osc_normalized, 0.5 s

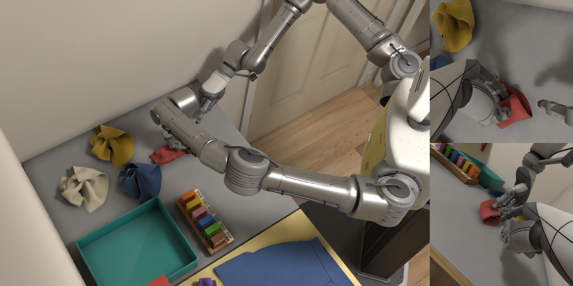R 672 -95 30, 15 30 -94, 43 84 34, 0, tips 27 86 101, 32 119 131, 5 44 71, -10 41 63. L 702 39 38, -50 -16 -85, -81 -25 53, 15, tips 16 -35 134, 25 -66 135, 6 -66 135, -11 -67 132. Base. Camera 452 919 1504, 9 -52 -85, -96 -26 6

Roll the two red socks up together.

[0.000, 0.000, 0.000, 0.000, 0.000, 0.000, 1.00, 0.000, 0.000, 0.000, 0.000, 0.000, 0.000, 0.000, 0.000, 0.000, 0.000, 0.000, 0.000, 0.036, 0.018, -0.002, 0.075, -0.247, -0.002, 0.48, -0.010, 0.048, 0.000, 0.000, -0.043, 0.000, 0.000, -0.045, 0.000, 0.000, -0.043, 0.000, 0.000, 0.000, 0.000]
